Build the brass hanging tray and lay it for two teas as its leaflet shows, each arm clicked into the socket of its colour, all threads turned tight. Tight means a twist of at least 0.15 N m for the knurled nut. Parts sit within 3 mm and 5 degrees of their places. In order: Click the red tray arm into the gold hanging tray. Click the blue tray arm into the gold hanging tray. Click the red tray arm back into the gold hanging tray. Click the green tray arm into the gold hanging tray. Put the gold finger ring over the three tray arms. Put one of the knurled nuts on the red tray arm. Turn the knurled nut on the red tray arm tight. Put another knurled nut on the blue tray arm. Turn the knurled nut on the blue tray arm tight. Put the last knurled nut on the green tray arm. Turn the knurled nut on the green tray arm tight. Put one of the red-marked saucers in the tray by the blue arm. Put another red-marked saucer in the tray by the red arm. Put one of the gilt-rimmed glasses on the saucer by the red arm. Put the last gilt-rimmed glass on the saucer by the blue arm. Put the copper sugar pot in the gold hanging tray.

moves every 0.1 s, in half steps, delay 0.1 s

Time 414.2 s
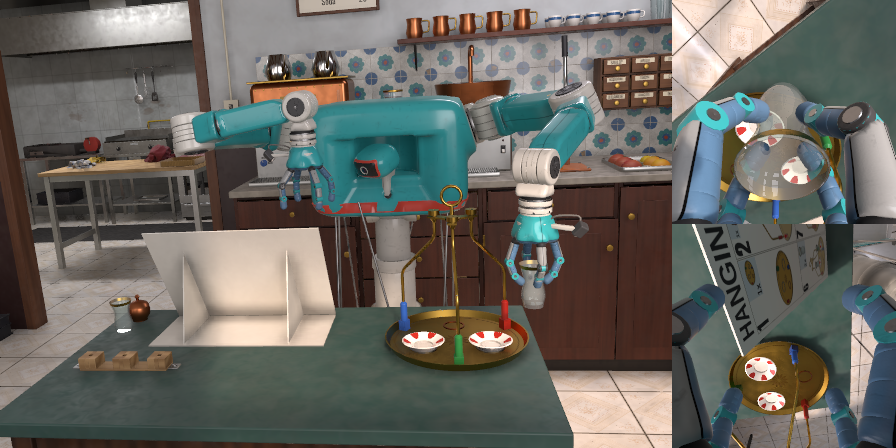C512 R482562606500600502588499547104t500441623i558500624m500559623r441500623e414521628 L591595538499600500504500400031t500521623i523500623m500476623r477500623e629519597

Li488498495r513498495 B495532552
Li488498495r513498495 B497534544
R500498500 L500498497i488498495r513498495 B498536532
Li488498495r513498495 B500538517
L495494503i488498495r513498495
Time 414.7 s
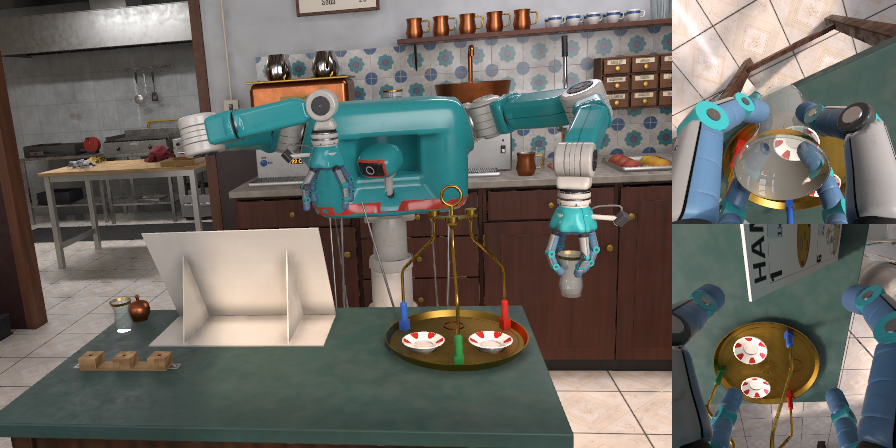C512 R493562600500600502580499560104t500441623i558500624m500559623r441500623e422521612 L611595549499600500518500402031t500521623i523500623m500476623r477500623e640519613

R500496506 Li488498495r513498495
L499496502i488498495r513498495
Li488498495r513498495
Li488498495r513498495
R499498502 Li488498495r513498495
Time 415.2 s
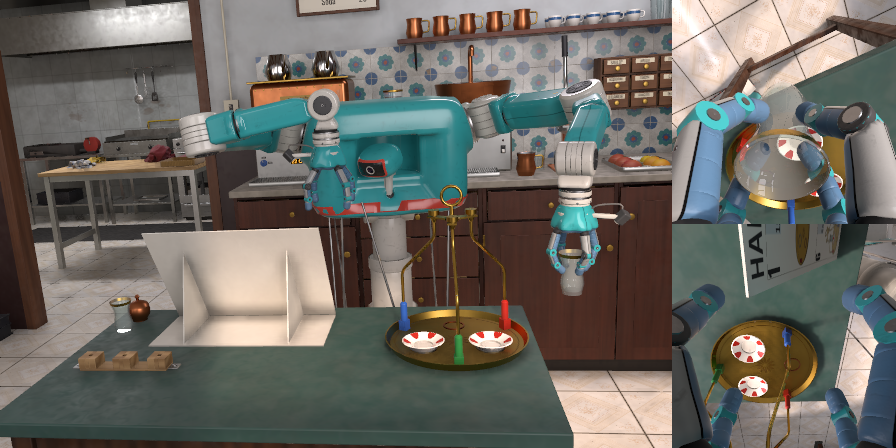C512 R493562600500600502579499561104t500441623i558500624m500559623r441500623e423521611 L612595551499600500520500402031t500521623i523500623m500476623r477500623e641519615

Li488498495r513498495
Li488497495r513497495
Lt500491496i488497495r513497495
Li488497495r513497495
L490502505i488497495m500516494r513497495 B500500500
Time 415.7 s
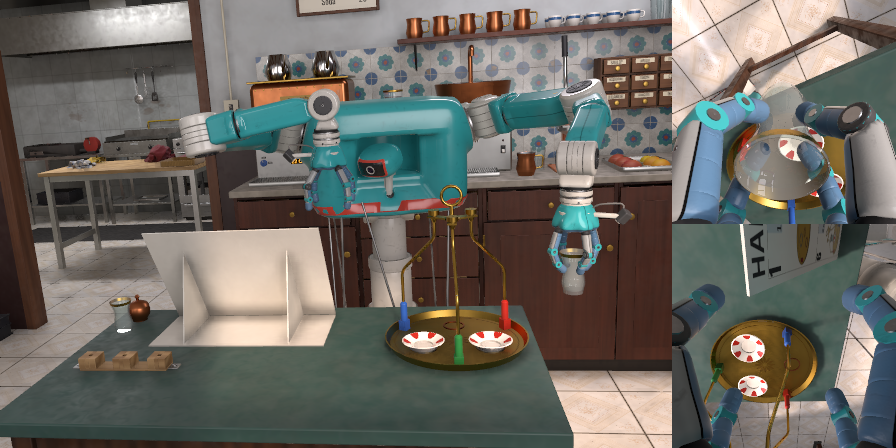C512 R494562600500600502579499561104t500441623i558500624m500559623r441500623e423521611 L613595551499600500520500402031t500521623i523500623m500476623r477500623e641519616

L473510513i488497495r513497495
L459520526498500499500i488497495r513497495
R493496502500502500500 L417536521500506500500i488497495r513497495
L404546520501508498500i488497495r513497495
L410542534500506500500i488497495r513497495
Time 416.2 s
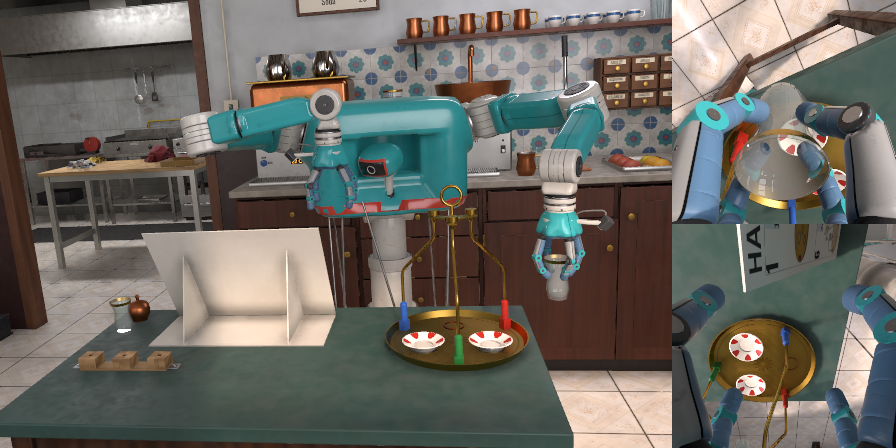C512 R494562601500600502579499561104t500441623i558500624m500559623r441500623e423521611 L603600555500600499519500402031t500521623i523500623m500476623r477500623e638520615

R506496508 L423540544i488497495r513497495
R506498502 L424546540500502500500i488497495r513497495
R503500497500498500500 L427548530500504500500i488497495r513497495
R501498498 L442548524i488497495r513497495
L463542519500502500500i488497495r513497495
